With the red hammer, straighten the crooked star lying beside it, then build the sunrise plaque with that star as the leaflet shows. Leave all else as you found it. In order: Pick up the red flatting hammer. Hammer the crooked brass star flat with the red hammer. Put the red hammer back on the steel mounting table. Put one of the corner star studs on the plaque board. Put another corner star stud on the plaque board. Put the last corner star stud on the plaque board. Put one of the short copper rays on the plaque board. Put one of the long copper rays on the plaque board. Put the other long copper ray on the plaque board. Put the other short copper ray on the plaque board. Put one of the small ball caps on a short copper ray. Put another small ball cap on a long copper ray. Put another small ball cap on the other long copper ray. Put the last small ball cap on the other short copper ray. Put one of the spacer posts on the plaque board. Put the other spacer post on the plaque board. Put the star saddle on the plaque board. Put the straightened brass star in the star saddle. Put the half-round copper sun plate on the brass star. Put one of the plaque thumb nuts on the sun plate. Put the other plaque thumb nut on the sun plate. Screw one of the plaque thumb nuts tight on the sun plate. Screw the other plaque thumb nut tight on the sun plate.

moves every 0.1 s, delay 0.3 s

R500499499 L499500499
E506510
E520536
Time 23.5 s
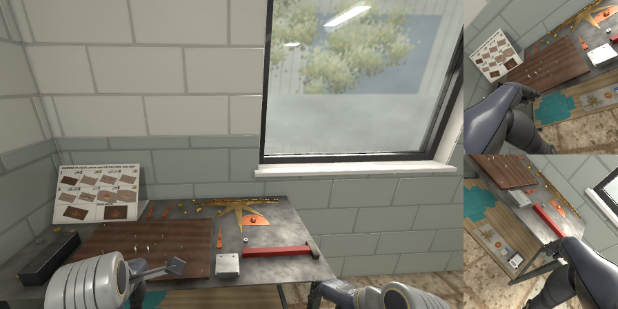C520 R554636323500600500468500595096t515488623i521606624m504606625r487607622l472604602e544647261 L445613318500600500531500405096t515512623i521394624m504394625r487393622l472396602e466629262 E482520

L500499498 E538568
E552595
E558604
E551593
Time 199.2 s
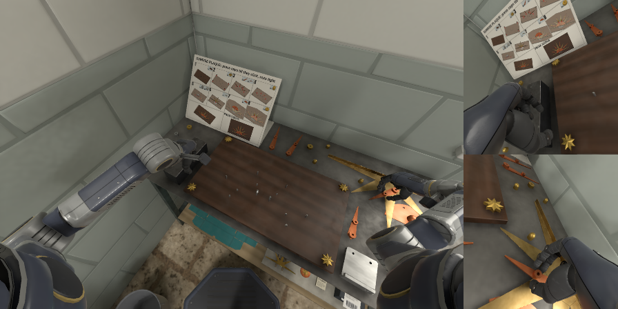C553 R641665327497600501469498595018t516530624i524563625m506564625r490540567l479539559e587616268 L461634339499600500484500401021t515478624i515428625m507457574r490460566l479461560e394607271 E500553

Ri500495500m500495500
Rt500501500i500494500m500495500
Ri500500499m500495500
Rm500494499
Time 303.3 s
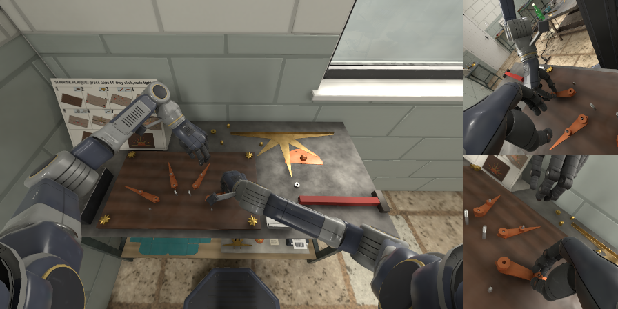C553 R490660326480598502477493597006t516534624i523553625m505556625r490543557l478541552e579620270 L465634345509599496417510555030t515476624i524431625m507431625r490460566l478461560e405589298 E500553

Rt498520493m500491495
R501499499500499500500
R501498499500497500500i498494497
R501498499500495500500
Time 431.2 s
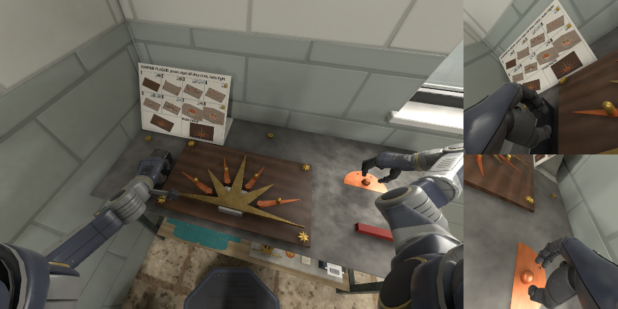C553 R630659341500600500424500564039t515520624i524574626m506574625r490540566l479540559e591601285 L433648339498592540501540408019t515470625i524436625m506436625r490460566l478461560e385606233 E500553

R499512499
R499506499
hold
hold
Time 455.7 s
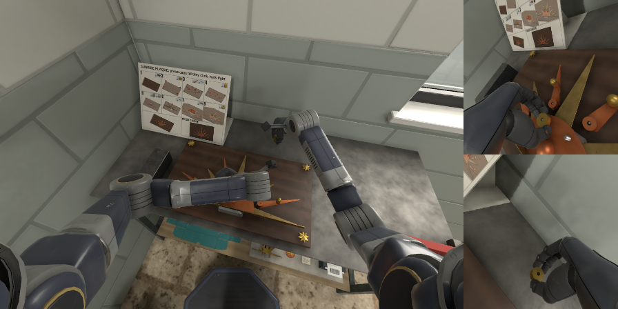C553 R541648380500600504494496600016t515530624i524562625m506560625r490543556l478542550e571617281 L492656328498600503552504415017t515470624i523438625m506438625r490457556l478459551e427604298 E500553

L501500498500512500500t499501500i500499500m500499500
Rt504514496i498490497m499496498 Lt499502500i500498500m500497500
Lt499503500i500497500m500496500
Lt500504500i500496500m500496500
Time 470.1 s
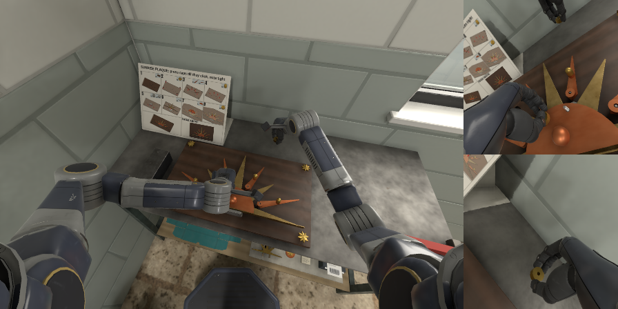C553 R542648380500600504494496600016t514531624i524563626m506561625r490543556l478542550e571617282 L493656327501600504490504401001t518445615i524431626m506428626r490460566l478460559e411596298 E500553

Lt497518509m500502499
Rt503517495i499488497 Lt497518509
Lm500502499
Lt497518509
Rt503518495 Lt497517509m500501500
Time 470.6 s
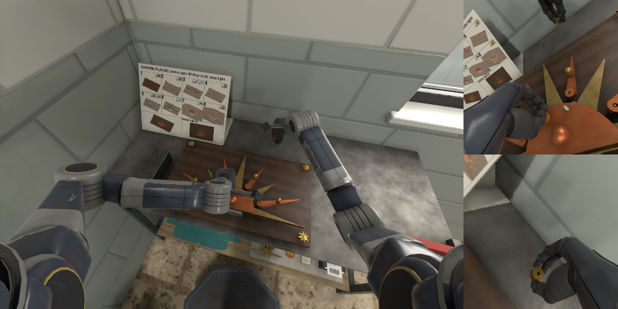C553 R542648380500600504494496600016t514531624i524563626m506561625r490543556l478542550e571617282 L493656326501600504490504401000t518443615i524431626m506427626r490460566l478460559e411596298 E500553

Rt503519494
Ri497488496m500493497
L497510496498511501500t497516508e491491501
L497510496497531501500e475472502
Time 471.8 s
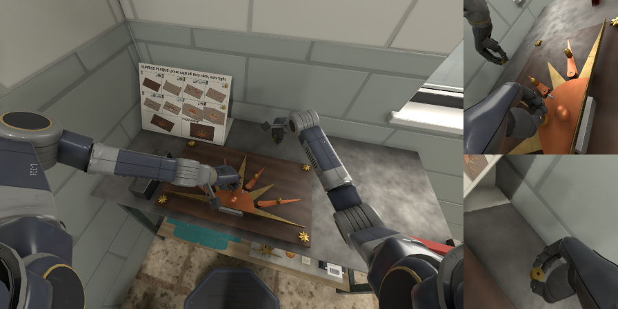C553 R542648381500600504494496600016t515530624i524563626m506560625r490543556l478542550e572617282 L492657326503600501410503456000t514439614i523440624m506429625r490460564l479460557e407558306 E500553

Lm500508498r500500497l500499498
Li499509497r500500497l501499498
L495504497499501501500m500509498l500499498
L495504498499505501500t503496498r500499498l500499498
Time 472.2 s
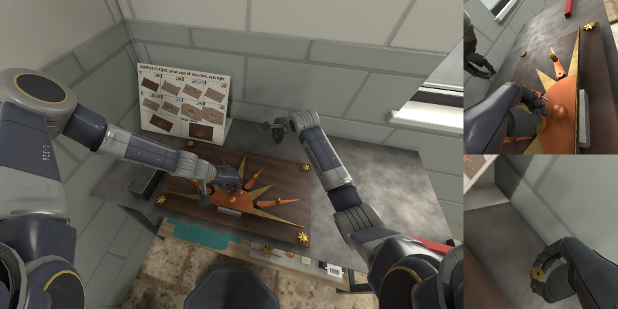C553 R541648380500600504494497600016t515530624i524563626m506560625r490543556l478542550e571617281 L493658326504600500406504467000t514438614i523441624m505436623r490460560l479460554e413551309 E500553

L496503500500508501500m500509497l500499498e523486506
L495503500500509501500t503495498m500509497e512494503
L494503500500509501500r499499499e508499502
L494503500500509501500l500500499e508499502
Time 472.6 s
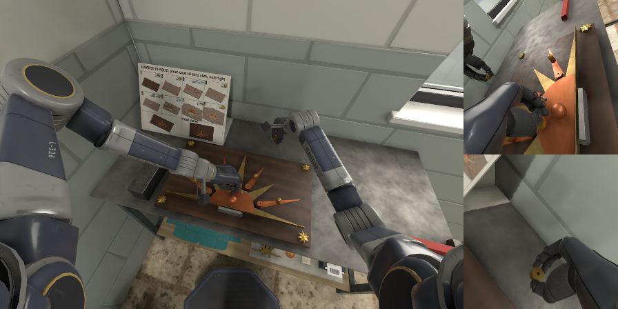C553 R541648380500600504494496600016t515530624i524563626m506560625r490543556l478542550e571617281 L493658326504600500404504474000t515438614i524442623m505437623r490459558l479459552e419546311 E500553

L495503501500509501500i498509497m500509497r499499499e506501502
L495503501500509501500r500499499e502502501
L494503501500508501500r500498499e503502501
L494502502500508501500t503495497e503501501
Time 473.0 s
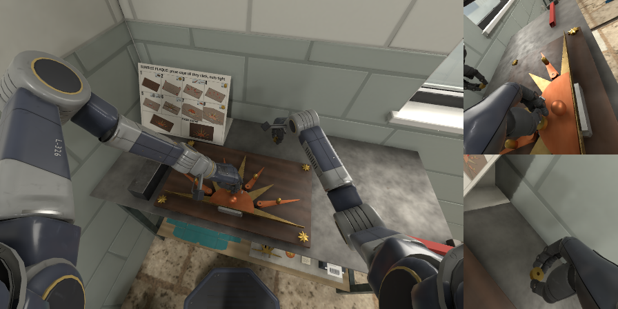C553 R542648380500600504494496600016t515530624i524563626m506560625r490543556l478542550e571617281 L492658327504600500401504488000t515437614i524442623m505437623r490458557l478458551e422545311 E500553

L495502502500512501500m501509496e505503502
L496502502500526500500e509509504
L496502501500541500500e511522506
L496502500500549501500e510534506
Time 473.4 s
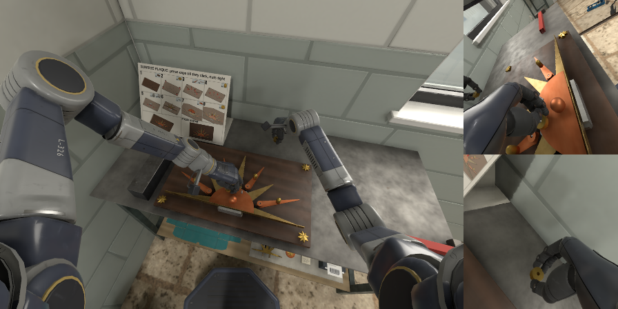C553 R541648380500600504494496600016t515530624i524563626m506560625r490543556l478542550e571617282 L492658327504600499400504503000t516437614i524441624m505437623r490457556l478458551e423545312 E500553

L495502500500547501500i497510496e512537505
Re500500502 L495502500500529501500t499519509i499498501m501498502r500503510l501503509e510526503
L495502500500510501500t500509505i498504499m500503500r500503508l501502507
Lt501499500i497510497m500508497r500501503l500501503
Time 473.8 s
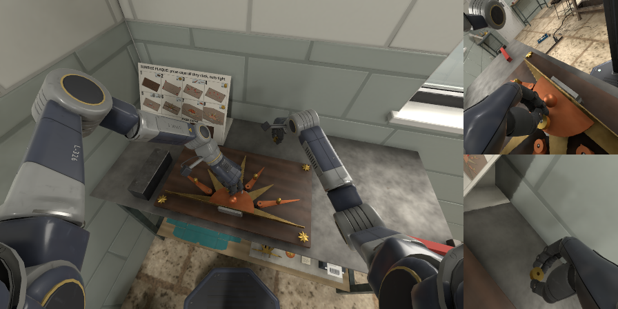C553 R542648380500600504494496600016t515530624i524563626m506560625r490543556l478542550e571617281 L492657327503600497423505563000t516437614i524441624m505438623r490457556l478458551e427557314 E500553

Lt502494497i497513495m500511495r500500497l501500498
L497502502t499529510i500497501m501500502r500500502l500500502
L498502504t499539509i501489501m501492501r500501505l501501503
L498500506502499501500t499539509i500489501l500500502e499505500
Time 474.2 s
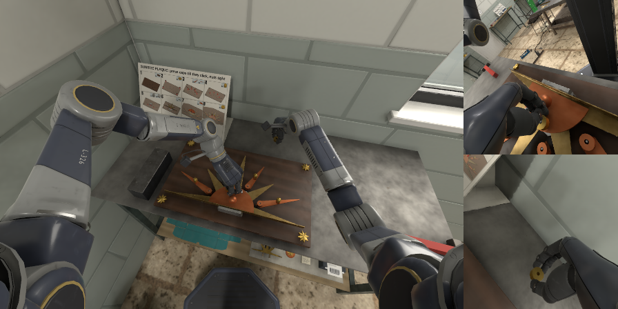C553 R542647380500600504494496600016t515530624i524563626m506560625r490543556l478542550e571617282 L492657327503600496429505570000t516437615i524441624m505438624r490459561l479461556e428559314 E500553

L497492507502496501500t499542510m501492501r500500502l500500502
L495488505502489500500t497543510i499493501
L496492503501473500500t497540506i499498500
L499495498500457500500t499508501
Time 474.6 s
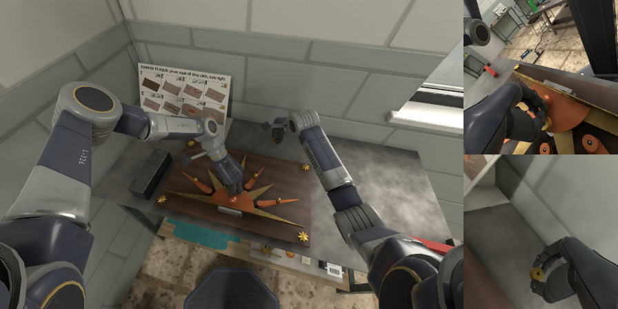C553 R542648381500600504494496600016t515530624i524563626m506560625r490543556l478542550e571617282 L492655329502600497428504569009t518455618i524431625m506431625r490460566l479461559e427559315 E500553

Ri498487495 L499497497501449500500t500493500
L500498496501448499500t500488500
L501499497501448499500
L502500498501448500500t500496500
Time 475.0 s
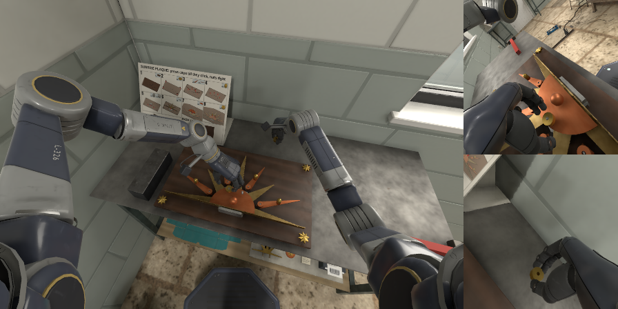C553 R542648380500600503494497600016t515530624i524563626m506560625r490543556l478542550e572617281 L492653329503600499402503519040t515485625i523429625m506430626r490460566l479461560e416550310 E500553

L502500499501448500500e527485506
L501499500501448499500e520503507
L499500499501449500500e505528507
L499501497500450501500e502544507
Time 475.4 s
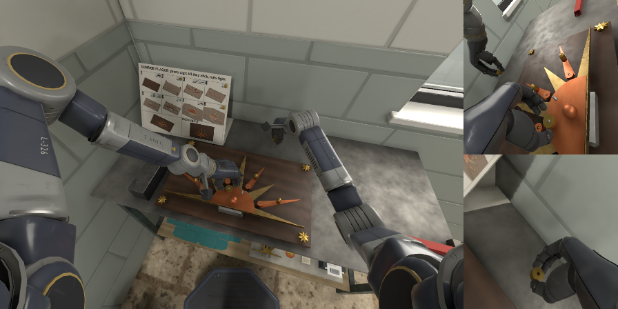C553 R542648380500600503494497600016t515530624i525562626m506560625r490543556l478542550e572617281 L492653329503600502417504444032t515477625i523429625m506430626r490460566l479461560e421542310 E500553

L499502497500449501500e511552506
L501501497500451501500
L501503497500468501500
L502507498
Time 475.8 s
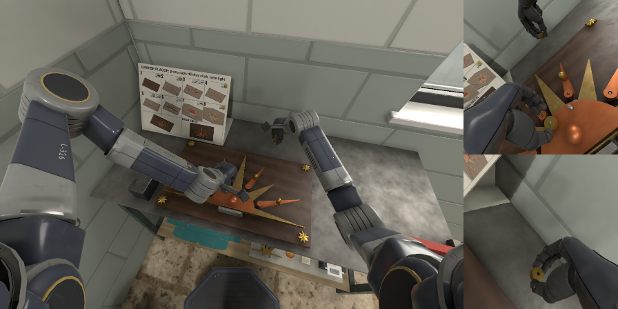C553 R542648380500600503494497600016t515530624i525562626m506560625r490543556l478542550e572617281 L492653329501600504480504402032t515477625i523429625m506430626r490460566l479461560e423557313 E500553

L501511499500498500500
L500513499t500496500i500503500m500504500
L500509499t500494500i500505500m500506500
L500503499t500494500m500506500
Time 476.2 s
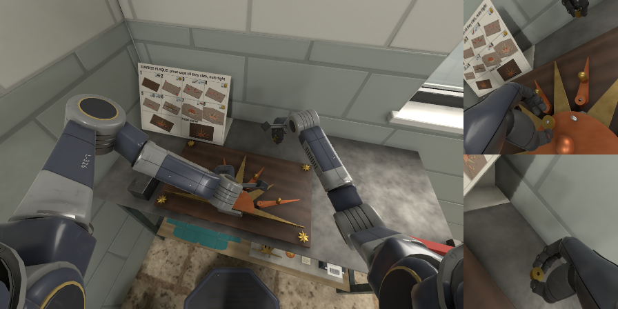C553 R542648380500600504494496600016t515530624i525562626m506560625r490543556l478542550e571617281 L492656328499600504509504400032t515477625i523429625m506430626r490460566l479461560e428566314 E500553

Lt500494499i500505500m500506499
Lt500493499i500505500m500506499
Li500505500m500501500
Lt500499500i500505500
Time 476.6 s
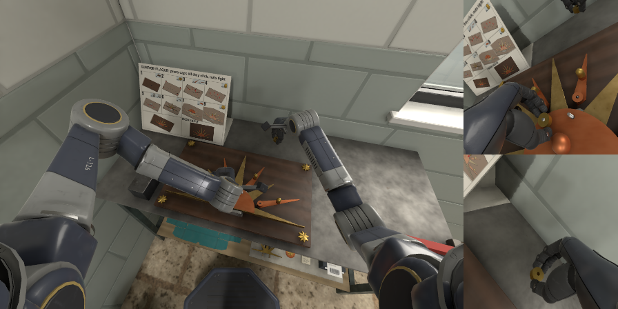C553 R542648380500600504494496600016t515530624i525562626m506560625r490543556l478542550e571617282 L492657329499600503509503400023t515473625i523435625m506436626r490460566l479461560e429568314 E500553

Lt501493498i500502499m500503499
L499503500501503500500t502481494i499507497m499509496r500500497l500499498
L499503500501519500500t503470489i498512495m499513494l501500497
L499503500500538500500t504468487i498514495m499514493r500500497l501500497e470485494
L498503500500548500500t502469488r500500497l501499497e459485489
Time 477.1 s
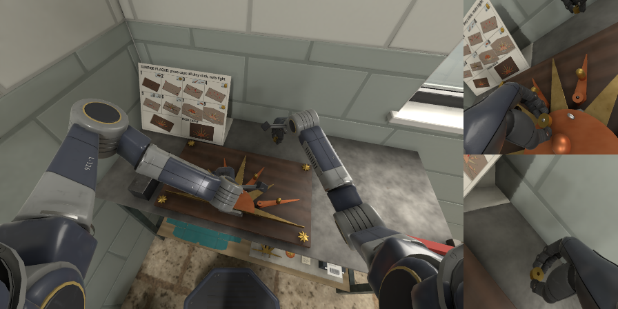C553 R542648380500600504494496600016t515530624i525562626m506560625r490543556l478542550e571617282 L492657329499600503508503400020t515473625i524438625m506438625r490460566l479461560e428568314 E500553

L498502500501551500500m500513494r500500497l501500497e464483488
L498502501501551500500t498471488r500500497l500500498
L498502501500549500500r500500497l500500498
L498502500500532500500
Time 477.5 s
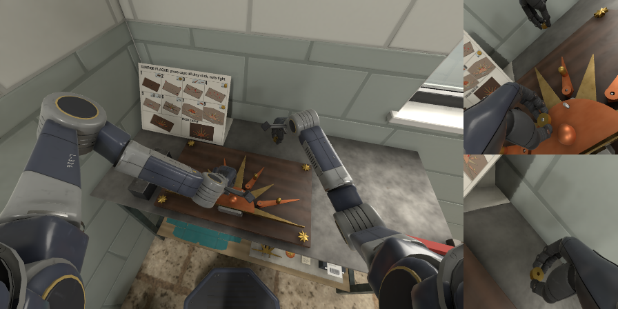C553 R542648380500600504494496600016t515530624i525562626m506560625r490543556l478542550e572617282 L492657329501600503454503411015t519470624i524439625m506440624r490460562l479460556e414560310 E500553

L498502500501513500500t497471488r500499497l500499498
hold
hold
L499501499500521500500t496472488r500499499l500499499
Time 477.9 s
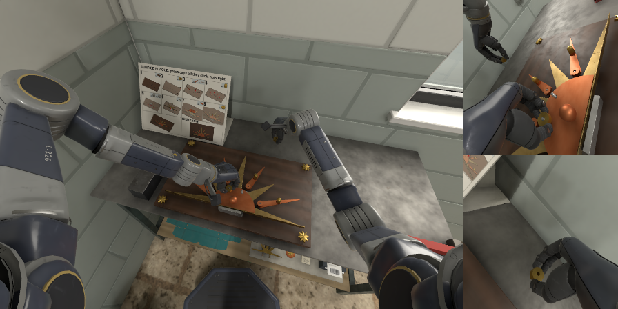C553 R542648380500600504494496600016t515530624i525562626m506560625r490543556l478542550e571617282 L492657329503600502414503449015t519469624i524438625m506439625r490460559l479460553e414551310 E500553

L500501499500542499500
L500501499500550499500e519496506
L501501499501551499500t496472489r499499499e514512506
L500501499500552500500e511527506
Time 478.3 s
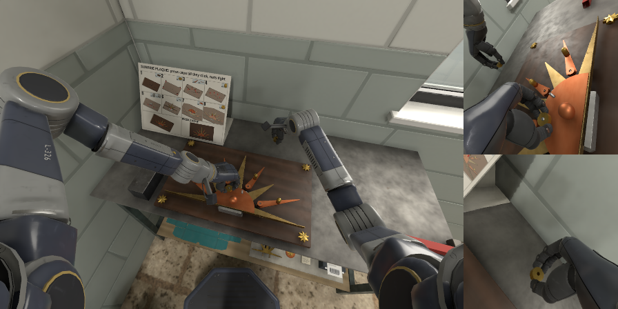C553 R542648380500600504494496600016t515530624i525562626m506560625r490543556l478542550e572617282 L492657329503600501405504469016t518469624i524438625m506439625r490459557l478459552e418547311 E500553

Rt504519494i497486495 L500501499500548501500e511536506
L499501499500530501500
L498501499
hold
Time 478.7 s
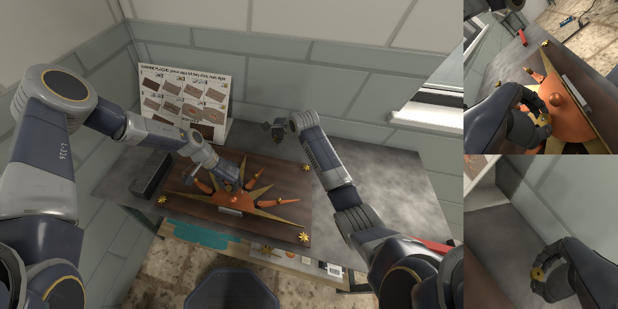C553 R542648380500600504494496600016t515530624i525562626m506560625r490543556l478542550e572617281 L493657328504600498409505542016t518470624i524438625m506439625r490458556l478459551e423556313 E500553

Lt495471488i497515494r500499500
Lt497478492i498512496m499510496
Lt499493498i500504499m500503499e499506499
L498499497t505502501i501499500m500499500r500501500
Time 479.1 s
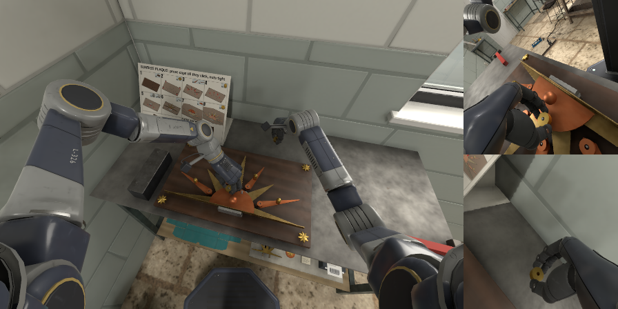C553 R542648380500600504494496600016t516530624i524562626m506560625r490543556l478542550e571617281 L492658329503600498418504557016t517470624i524438625m506439625r490458556l478459551e424558313 E500553

L498491496500497500500t505503500i500498500m501498500e489500498
L498484496500490500500t504504500i500497500m500497500
L499485498500471500500t502504500i500496500m500496500
L500492498500453500500t500505500i500494500m500493500r500500503l500501501
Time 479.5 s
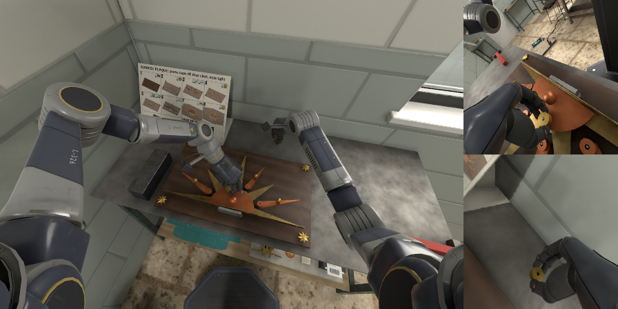C553 R542648380500600503494497600016t516530624i524562626m506560625r490543556l478542550e571617281 L492657328503600498417504556018t514471624i524436625m506438625r490458556l478458551e421559312 E500553

L500497498500445499500t499503500r500501504l501502505
L501499498500444499500r500501507
Rt501520494m500494498 L501500499500445499500l500501503
L501500499501445500500r500500504l500500502e535482508
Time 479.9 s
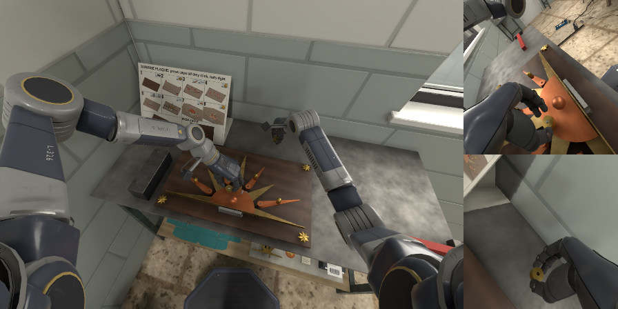C553 R542648380500600504494497600016t516530624i524562626m506560625r490543556l478542550e572617281 L492653328504600499400504508029t516476624i524431625m506432625r490459558l478459552e413549309 E500553

L501499500501444500500t499500501r500500502l500500502e531501509
L499500499500444501500r500500502e524518510
L498501498499444501500l500500502e529527510
L499501498500444501500e529535510
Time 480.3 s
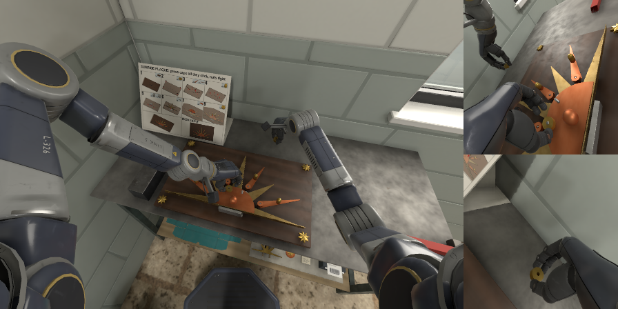C553 R542648380500600503494497600016t515530624i524562626m506560625r490543556l478542550e572617281 L493652328504600503427505432032t516477624i524429625m506430625r490460564l478461557e424542311 E500553

L500504497500460501500l501500501e517536506
L500507496500483502500e508525503
L500511498e501520500
L500512499500500500500t500497500i499502500m500501500e494520499
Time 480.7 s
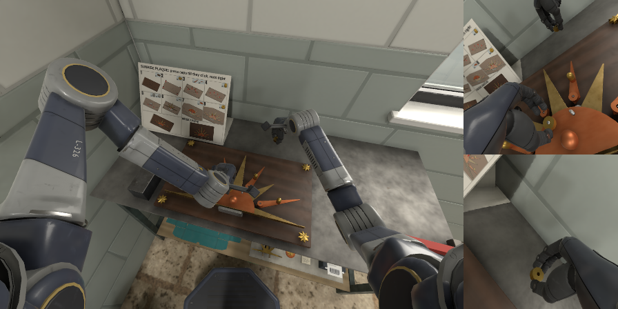C553 R542648380500600504494496600016t514530624i524562626m506560625r490543556l478542550e571617281 L492653328501600504500504400032t515477625i524429625m506430625r490460566l478461559e433556315 E500553

Rt504520493 L500510499t500494500i499505500m500505500e493516499
Lt500494500i500505500e497508499
Lt501494500i500505500m500505500
Lt501494499i500505500m500505500
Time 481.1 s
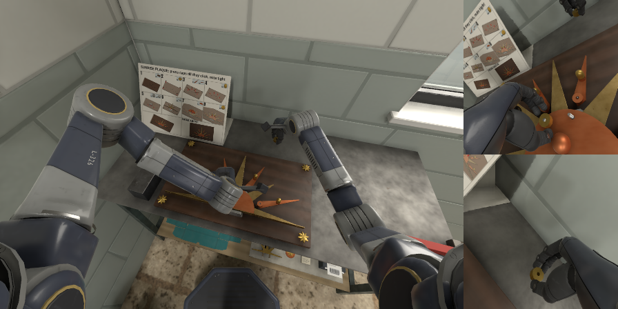C553 R542648380500600503494497600016t514530624i524562626m506560625r490543556l478542550e572617281 L492657328500600504508504400029t515475625i524430625m506431625r490460566l479461559e432563315 E500553

Lt500494500i500505500m500502500
Lt500497499i500502499
Lt502486496i499506498m499506498r500500499l500500499
L499502499500501500500t503475490i498512496m499512495r500500497l500500497
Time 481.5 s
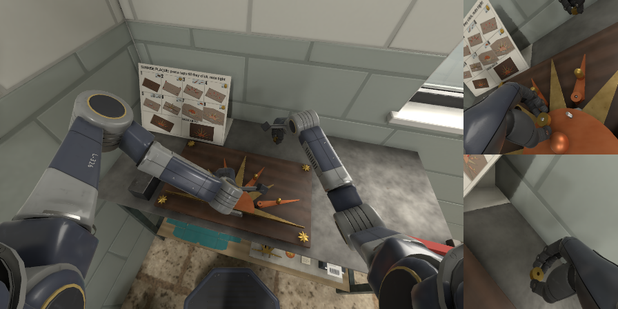C553 R542648380500600504494496600016t515530624i524562626m506560625r490543556l478542550e571617281 L492658328500600504508504400020t515470625i524436626m507436626r490460566l479461559e432564315 E500553

L499501499500515500500t504469487i497516495m499515493e483500497
L499501499500535500500r500500497l501500497e460498492
L499501500500547500500i498516494r500500497l501499498e449496487
L499501500501551500500t500471488i498516494l501499498
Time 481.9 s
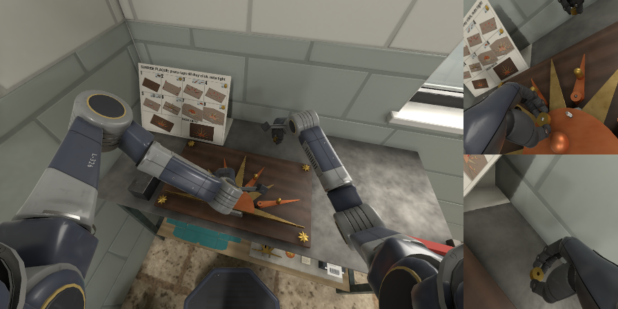C553 R542648380500600504494496600016t515530624i524562626m506560625r490543556l478542550e571617281 L492658328500600504499504400016t515468624i524436625m506437625r490460563l479461557e429564314 E500553

L501500499501551499500t496472488i498517494m501511495r500500497l500500498
L502500499500551499500t492472488m501509496l500500498
L502500497500537500500t489473488r500499497l500500498
L502500496500516500500
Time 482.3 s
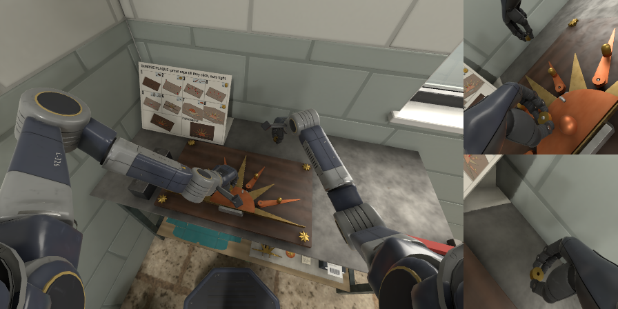C553 R542647380500600503494497600016t515530624i524562626m506560625r490543556l478542550e572617282 L492657328502600503433504425012t525466624i524436625m505441623r490460560l479460554e414556309 E500553

Lt485473488i497519493m501506497r500499498l500499498
Lt483473488r500499498
L502500495500502500500
L504500495500515500500t482473487i497518493r499499499l500499500
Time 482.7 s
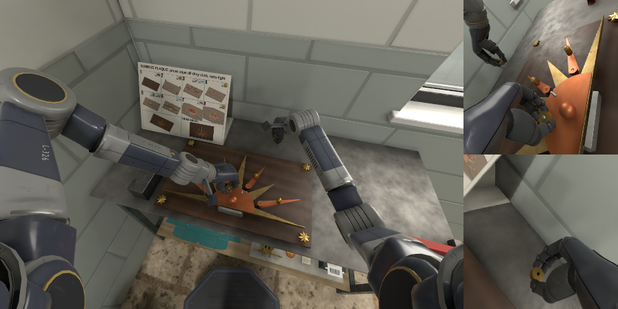C553 R542647380500600503494497600016t515530624i524562626m506560625r490543556l478542550e572617281 L492657328503600502413504450011t527465623i524436626m505443623r490459558l479460552e413550309 E500553

L504499497500533500500t485474488i497515494m500513494r499498499
L503499500500543499500i498508497m500517492
L502498506501546499500t492476489i500496502m499518491e517501506
L502498508501546500500t492478490i500500501m500514494e512516506
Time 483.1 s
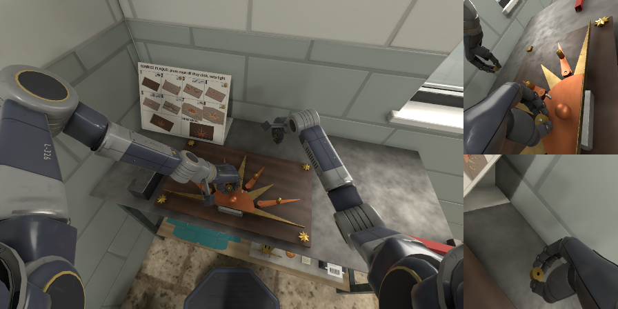C553 R542647380500600504494496600016t515530624i524562626m506560625r490543556l478542550e572617282 L493657326504600500404504473005t516464623i522450621m506436625r490458556l478458551e417548311 E500553

L501498510502545500500t502477489i499504499m499511495e509526505
L501498510502531500500i499506498m499510496e509521504
L501498509501513500500t498480490i499507497m499510496e506510502
Lt497481491i499509497m500511496e503504501
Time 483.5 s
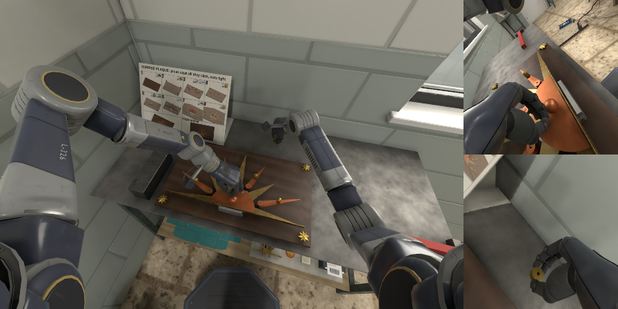C553 R542648381500600504494496600016t515530624i524562626m506560625r490543556l478542550e572617282 L493658326504600497409505541000t520457621i522447622m506443623r490457556l478458551e422554313 E500553

Lm500511495
Lt497481491i498510496
L502499508502499500500t496486494i498507497m499508496r500501501
L501499510t493503500i500496500m499498499r500502503l500500503e499505500
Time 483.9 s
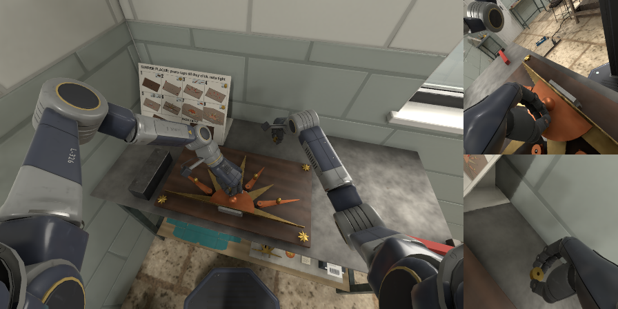C553 R542648380500600504494496600016t515530624i524562626m506560625r490543556l478542550e572617282 L493658326504600496415506552000t523455621i523445624m507443624r490457556l478458551e423557313 E500553

L501499511t492518503i501487501m500489501r501504506l501502507
Lt491523504i501486502m500487502r500501505l501503507
Lt488528504i501487502m500489502r500501504
Lt486532505i501486503m500495501r500501503l500501503
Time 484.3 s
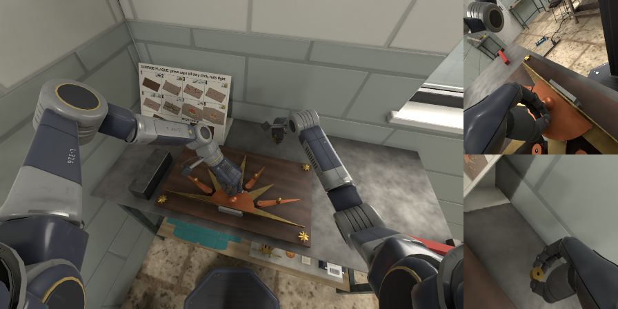C553 R542647381500600504494496600016t515530624i524562626m506560625r490543556l478542550e572617282 L493657327504600496415505552000t525454620i523442623m506440624r490459559l478459554e423558313 E500553

Lt484536504i501484503m500499500r500500502
Lt482539504i502481503r500500502
Lt477541503i503480503
L496500508t475544503i503479503r500500502
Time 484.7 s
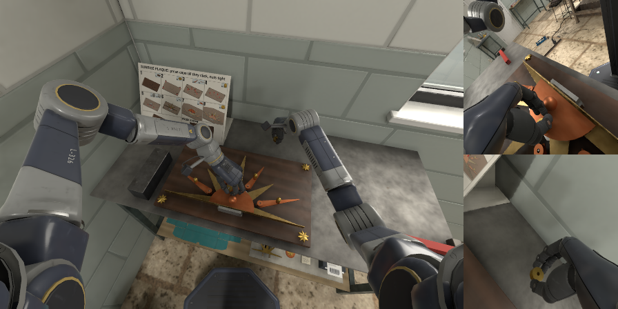C553 R542647381500600504494496600016t515530624i524562626m506560625r490543556l478542550e571617282 L493657327504600496414505551008t527458619i522440623m506429625r490461564l478461560e423558313 E500553

L495500502t472541502i504480502e493502498
L495500495t469537500i504484501e490502497
L500492488t500493500i503494500e491497497
L500487489500500500500t512479502i504496500
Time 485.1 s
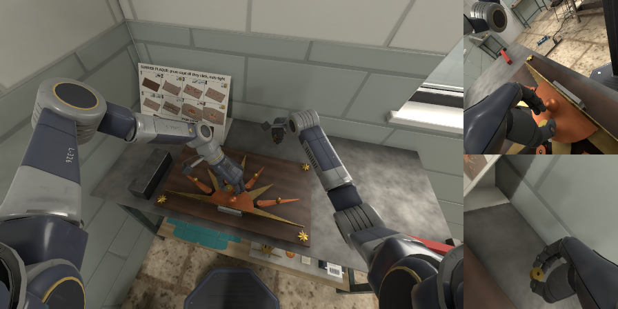C553 R542648381500600504494496600016t515530624i524562626m506560625r490543556l478542550e571617282 L492656328504600498414504550053t508494624i523422626m506429625r490460566l478461560e421557313 E500553

L501487495500485500500t514478502i503502500
L501492506500465500500t508487500i500508500
L501497509500452500500i498510500
L500500508500448500500i498509499
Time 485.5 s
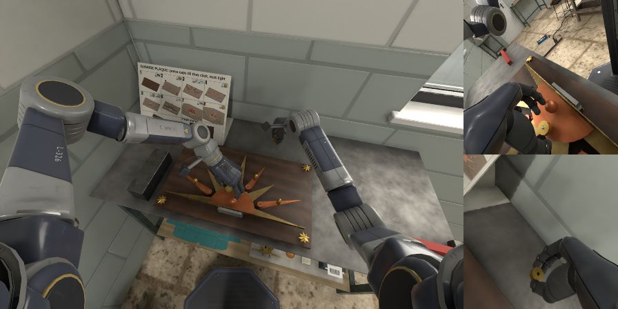C553 R542647380500600504494496600016t515530624i524562626m506560625r490543556l478542550e571617281 L493652325504600498410504542044t512483624i526418626m506429625r490460566l478461560e417553311 E500553

L499500504500463499500
L500499500501484499500
hold
hold
